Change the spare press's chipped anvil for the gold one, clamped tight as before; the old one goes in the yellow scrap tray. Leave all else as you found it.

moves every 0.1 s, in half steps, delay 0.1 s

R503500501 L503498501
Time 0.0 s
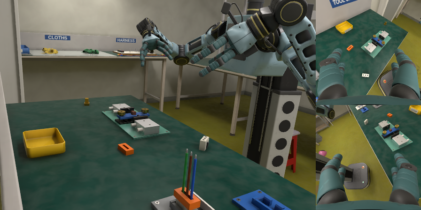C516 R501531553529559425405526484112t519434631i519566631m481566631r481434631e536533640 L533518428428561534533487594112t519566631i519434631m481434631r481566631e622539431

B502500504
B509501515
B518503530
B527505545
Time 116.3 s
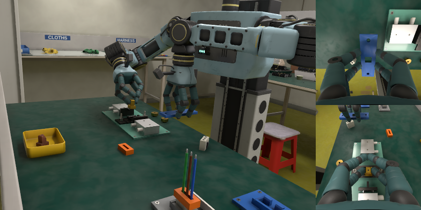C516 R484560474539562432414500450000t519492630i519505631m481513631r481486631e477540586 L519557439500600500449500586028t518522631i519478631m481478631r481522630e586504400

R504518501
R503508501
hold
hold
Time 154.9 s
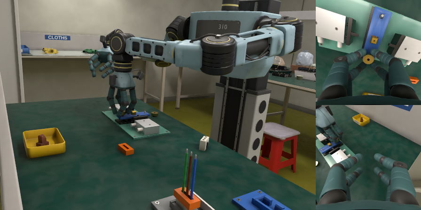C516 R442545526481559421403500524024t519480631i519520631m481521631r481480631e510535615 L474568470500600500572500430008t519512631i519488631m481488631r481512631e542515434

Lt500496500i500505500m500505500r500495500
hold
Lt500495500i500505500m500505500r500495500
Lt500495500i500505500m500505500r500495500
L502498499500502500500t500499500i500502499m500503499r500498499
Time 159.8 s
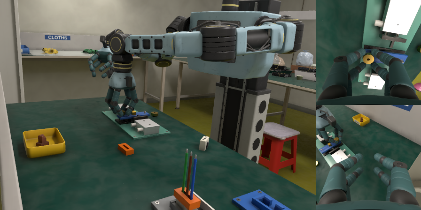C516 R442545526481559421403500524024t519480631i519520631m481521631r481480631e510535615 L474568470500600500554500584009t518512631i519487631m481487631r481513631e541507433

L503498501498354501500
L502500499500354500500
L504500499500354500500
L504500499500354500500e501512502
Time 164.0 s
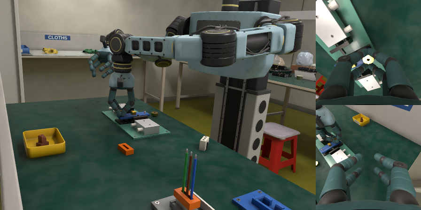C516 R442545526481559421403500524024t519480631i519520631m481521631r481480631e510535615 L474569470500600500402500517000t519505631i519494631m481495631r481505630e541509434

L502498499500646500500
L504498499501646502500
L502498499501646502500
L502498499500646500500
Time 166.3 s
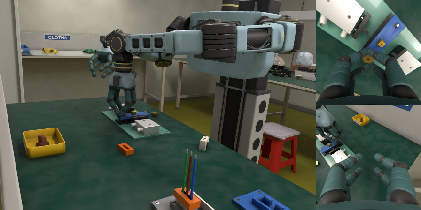C516 R442545526481559421403500524024t519480631i519520631m481521631r481480631e510535615 L474568470500600500593500462000t519505630i519493632m481496630r481508631e541506433

Li500493500
Lm500492501
Lm500497500
Lm500499500
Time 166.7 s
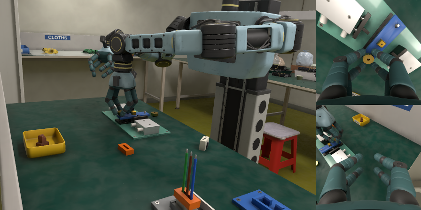C516 R442545526481559421403500524024t519480631i519520631m481521631r481480631e510535615 L474569470500600500593500462012t519515631i519486631m481485631r481514631e541506433

L502496499
L502490499
L504482501500486500500
L505474503500460500500
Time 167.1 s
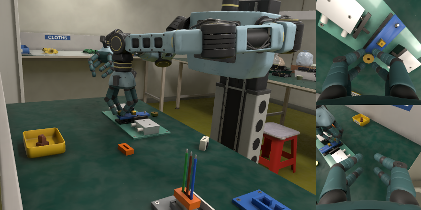C516 R442545526481559421403500524024t519480631i519520631m481521631r481480631e510535615 L474567470500600500593500464013t519515631i519486631m481485631r481514631e541505433

L511470507500428500500
L520472517500400500500
L531480526500380500500
L538488534500370500500e506508492
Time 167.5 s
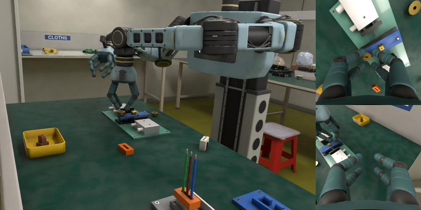C516 R442545526481559421403500524024t519480631i519520631m481521631r481480631e510535615 L476563472500600500599500514013t519515631i519486631m481485631r481514631e542503432

L543494539500366500500e506512492
L544498541500366500500e508512491
L546500540500366500500
L544498541500366500500
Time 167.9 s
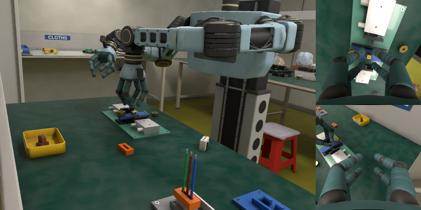C516 R442546526481559421403500524024t519480631i519520631m481521631r481480631e510535615 L483562479500600500560500580013t519515631i519486631m481485631r481514631e543505431

L544498541500366500500
L544498541500368500500
L546500540500366500500
L546500540502366499500
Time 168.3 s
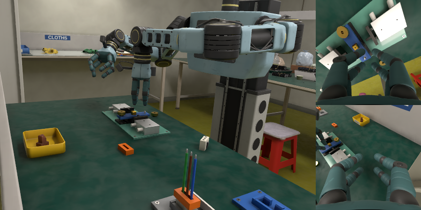C516 R442545526481559421403500524024t519480631i519520631m481521631r481480631e510535615 L491562486500600500486500599013t519515631i519486631m481485631r481514631e543506430

L546500540502366499500
L543498539500366500500
L543500539500366500500
L541504538500366500500
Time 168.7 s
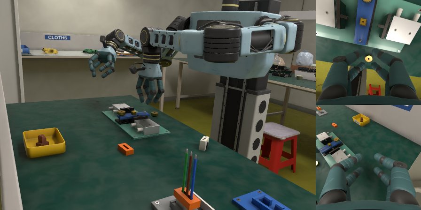C516 R442545526481559421403500524024t519480631i519520631m481521631r481480631e510535615 L498562493500600500420500559013t519515631i519486631m481485631r481514631e543507431

L535512531500376500500
L524522522499392498500
L514530510499422498500
L508532504502456499500
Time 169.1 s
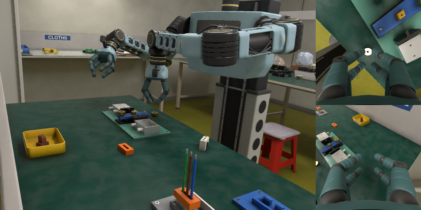C516 R442545526481559421403500524024t519480631i519520631m481521631r481480631e510535615 L502566497500600500400500498013t519515631i519486631m481485631r481514631e543510432

L504528501
L504520499
L504512499
L502506499
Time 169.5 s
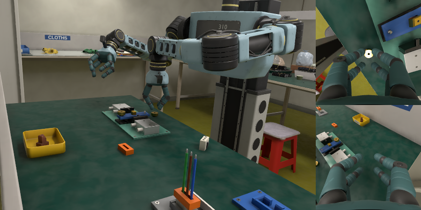C516 R442545526481559421403500524024t519480631i519520631m481521631r481480631e510535615 L503570497500600501400500490013t519515631i519486631m481485631r481514631e543513432

hold
hold
hold
L502514499498500501500
L500530500e500520508
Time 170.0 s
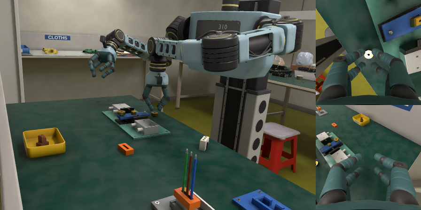C516 R442545526481559421403500524024t519480631i519520631m481521631r481480631e510535615 L502571497500600500400500490013t519515631i519486631m481485631r481514631e543513432

L500536500
L502532499
L502520499
hold
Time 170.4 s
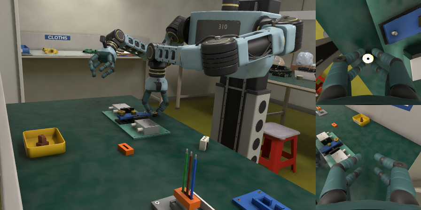C516 R442545526481559421403500524024t519480631i519520631m481521631r481480631e510534615 L502576497500600500400500490013t519515631i519486631m481485631r481514631e544516433

hold
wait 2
Lt500495500i500505500m500505500r500496500
hold
Lt500495500i500505500
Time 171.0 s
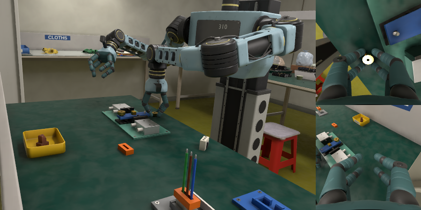C516 R442545526481559421403500524024t519480631i519520631m481521631r481480631e510534615 L502577497500600500400500490009t519512631i519487631m481487631r481513631e544516433

Lt500495500i500505500m500505500r500496500
Lt500495500i500505500m500505500r500496500
Lt500495500i500505500m500505500r500496500
L504494499m500504500r500496500
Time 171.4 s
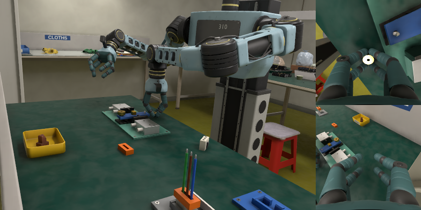C516 R442545526481559421403500524024t519480631i519520631m481521631r481480631e510534615 L502577497500600500400500490000t519507631i519492632m481492631r481509631e544516433

L504486499t500497498i500505497m500503498r500497498
L502474499t500492497i500512495m500510496r500491496
L503460501t500489495i500516492m500514493r500486493
L503454501t500491496i500514494m500512495r500489495
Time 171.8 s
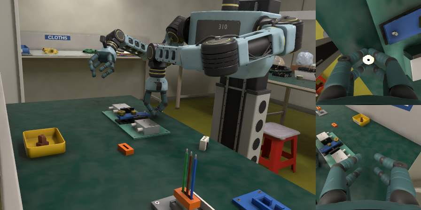C516 R442545526481559421403500524024t519480631i519520631m481521631r481480631e510534615 L502573497500600500400500490000t519505631i519493632m481495631r481507630e543515433

L503454501t499493497i500512495m500509496r500491497
L502466499
L502480499
Lt500493497r500491496
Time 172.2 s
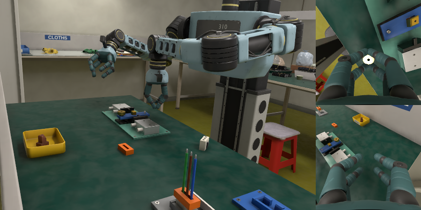C516 R442545526481559421403500524024t519480631i519520631m481521631r481480631e510534615 L502567497500600500400500490000t519505631i519493632m481495631r481507631e543512432

hold
hold
L501496496500474500500
L498492492500446500500
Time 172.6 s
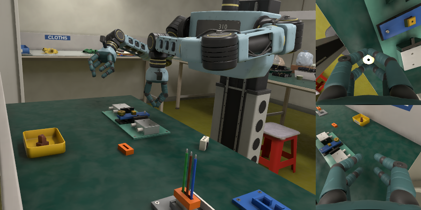C516 R442545526481559421403500524024t519480631i519520631m481521631r481480631e510534615 L502566497500600500401500487000t519505631i519493632m481495631r481507631e543512432

L496486487500412500500
L492482481500390500500
L487478473500376500500t500492496i500513494m500511495r500489495
L483478465500370500500t500491496i500515493m500512494r500488494
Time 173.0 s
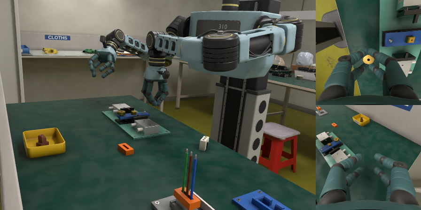C516 R442545526481559421403500524024t519480631i519520631m481521631r481480631e510534615 L501564495500600500418500442000t519505631i519493632m481495631r481507631e544513431

L481484458500370500500m500513494
L478492455500372500500
L478498455500386500500t499491495i500515492r500488494
L478502457498406501500
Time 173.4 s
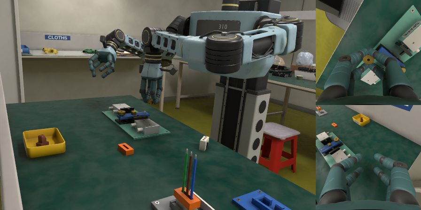C516 R442545526481559421403500524024t519480631i519520631m481521631r481480631e510534615 L496562487500600500489500401000t519505631i519494632m481495631r481506631e546514428

L483508465498442501500
L490514474498472501500
L495514485t500492497i500513494m500511495r500490495
L499512490501498502500t500493497i500511495m500509496r500492496
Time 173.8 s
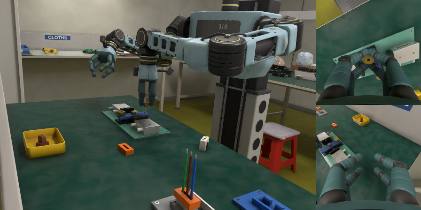C516 R442545526481559421403500524024t519480631i519520631m481521631r481480631e510535615 L494564482500600500515500401000t519505631i519494631m481495631r481506631e547515427

L501508496
L501504497r500491496
hold
hold
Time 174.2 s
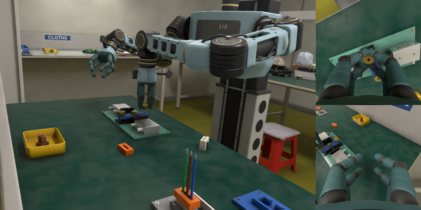C516 R442545526481559421403500524024t519480631i519520631m481521631r481480631e510535615 L493565481500600500515500401000t519505631i519494632m481495631r481507631e547515427

hold
L503504501500484500500t500490495i500516492m500513493r500487494
L503508501500470500500t500488494i500518490m500516491r500484492
L503510501500458500500i500519490
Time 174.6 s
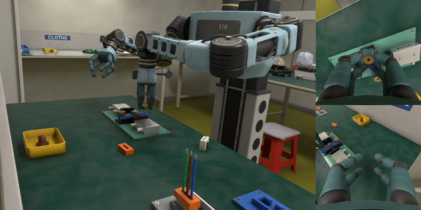C516 R442545526481559421403500524024t519480631i519520631m481521631r481480631e510534615 L493566481500600500525500403000t519505631i519494631m481495631r481506631e547516427

L503510501500458500500
L503508501500470500500
L502508499500492500500
L502506499500544500500
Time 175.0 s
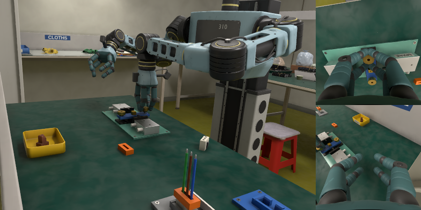C516 R442545526481559421403500524024t519480631i519520631m481521631r481480631e510534615 L493568482500600500540500408000t519505631i519494631m481495631r481506631e547517428

L502502499500596500500
L502500499500634500500
L504500499500648500500t499487494i500521489m500516491r500483491
L504500499500652500500t499485492i500523487m500518489r500481489
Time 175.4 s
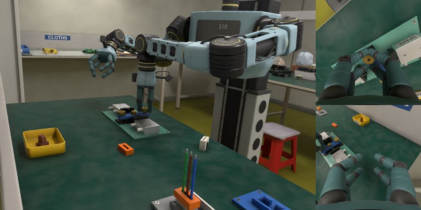C516 R442545526481559421403500524024t519480631i519520631m481521631r481480631e510534615 L493568482500600500476500403000t519503630i519496631m481498630r481505630e547515427

L502498499502652499500t499486492i500523486m500520488r500479487
L502498499502652499500
L502498499500652500500
L503498501501652502500i500524485
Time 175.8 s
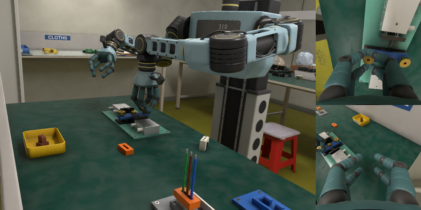C516 R442545526481559421403500524024t519480631i519520631m481521631r481480631e510534615 L493568481501600500409501458000t519502629i519495632m481498629r481505630e547512427

L503500501501652502500
L503498501500652500500
L503498501500652500500
L503498501500652500500
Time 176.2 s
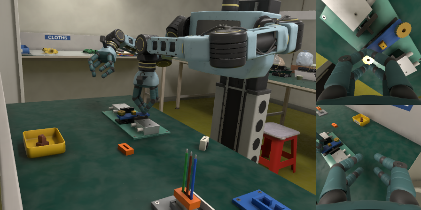C516 R442545526481559421403500524024t519480631i519520631m481521631r481480631e510535615 L493568482500600500411500545000t519501629i519494632m481498629r481505630e546509426

L502498499500652500500
L502498499502652499500
L502500499502652499500
L502498499502652499500
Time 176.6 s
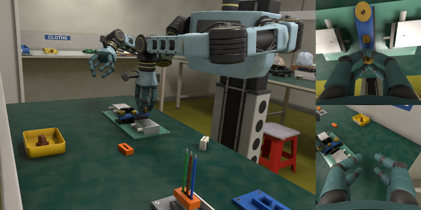C516 R442545526481559421403500524024t519480631i519520631m481521631r481480631e510535615 L493568482501600500479500598000t519501629i519493632m481498629r481505630e546507426

L502498499501652502500
L502498499501652502500
L502498499501652502500i500526484
L502498499500652500500t500489494
